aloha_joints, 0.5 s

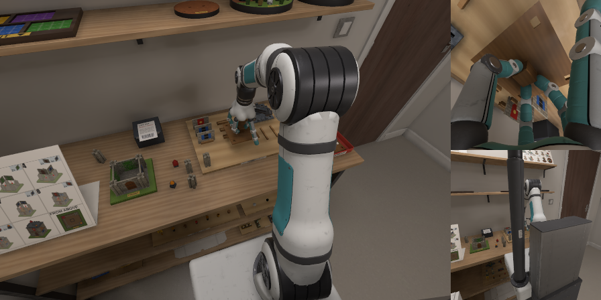R joints 10 22 101 1 51 -103, 609 -95 113, 11 0 -99, -2 100 0, 26, tips 0 -21 146, 97 -32 142, 12 17 146, -12 17 146, -92 -30 144. Torso joints 624. Base. Head -18 49. Camera 16 163 717, 62 -20 -76, -30 -95 0
[0.181, 0.385, 1.766, 0.025, 0.882, -1.791, 0.16, 0.000, -0.021, 0.146, 0.097, -0.032, 0.142, 0.012, 0.017, 0.146, -0.012, 0.017, 0.146, -0.092, -0.030, 0.144, 0.624, 0.000, 0.000, 0.000, -0.309, 0.862]

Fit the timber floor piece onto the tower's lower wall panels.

[-0.077, 0.296, 1.818, 0.003, 0.923, -1.519, 0.07, 0.000, -0.015, 0.144, 0.101, -0.033, 0.139, 0.011, 0.012, 0.145, -0.010, 0.012, 0.144, -0.092, -0.030, 0.144, 0.624, 0.000, 0.000, 0.000, -0.306, 0.861]
